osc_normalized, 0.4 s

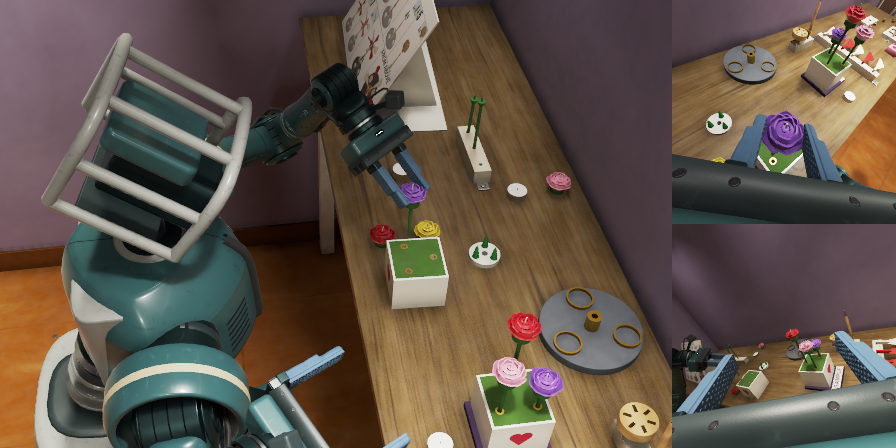R 268 -308 1139, 87 50 -7, 47 -85 -22, 110. L 421 152 1000, 51 -64 -58, -78 -63 1, 40. Base. Camera 166 -817 1944, 9 69 -71, 99 -13 0

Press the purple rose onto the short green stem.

[0.000, 0.000, 0.000, 0.000, 0.000, 0.000, -1.00, -0.039, -0.058, -0.029, 0.003, -0.007, -0.051, 0.46, 0.000, 0.000, 0.000]
